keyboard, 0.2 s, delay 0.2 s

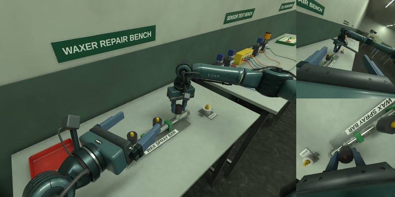R 141 467 540, 0 100 -1, -97 0 -26, 41. L -31 272 263, 59 7 80, 80 -20 -57, 110. Base. Camera 1419, 0 60 80, 100 1 0

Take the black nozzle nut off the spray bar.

R> d7 r21 s3 e4 x10
